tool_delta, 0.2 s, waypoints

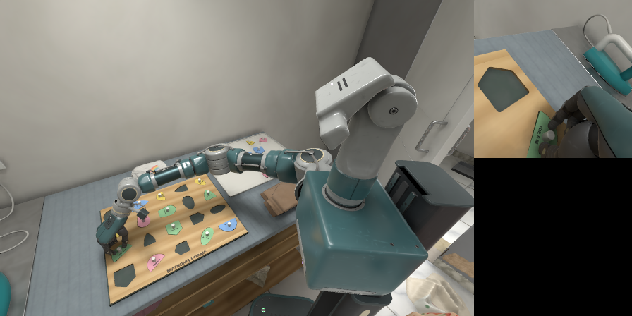R -403 705 410, 0 100 -2, -63 -1 -78, 9, tips 16 30 124, 15 65 126, 7 44 68, -10 42 59, -22 40 54. Base. Camera 735, 1 60 80, 100 -2 0

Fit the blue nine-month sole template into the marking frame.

R500500492500500500504t499496500i500502499m500500505r500498504l501498503 B500500500
